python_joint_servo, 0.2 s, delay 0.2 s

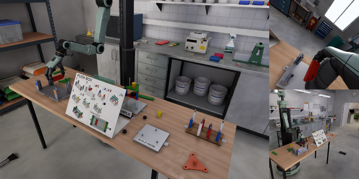R joints -37 11 102 -1 -77 1, 521 358 154, -1 0 -100, 81 59 -1, 78, tips 20 8 149, 31 105 150, 8 105 150, -14 51 68. Torso joints 822. Base. Camera 260 1666 734, -24 -84 -49, -96 26 2
arm.servo_j([-0.651, 0.199, 1.777, -0.011, -1.337, 0.016])
arm.gripper.move(0.078)
arm.move_thumb(0.020, 0.008, 0.149)
arm.move_index(0.031, 0.105, 0.150)
arm.move_middle(0.008, 0.105, 0.150)
arm.move_ring(-0.014, 0.051, 0.068)
torso.move(0.822)
base.move(0.000, 0.000, 0.000)

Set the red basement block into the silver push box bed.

arm.servo_j([-0.464, 0.239, 1.599, 0.144, -1.204, -0.241])
arm.gripper.move(0.063)
arm.move_thumb(0.020, 0.028, 0.148)
arm.move_index(0.030, 0.096, 0.150)
arm.move_middle(0.007, 0.094, 0.149)
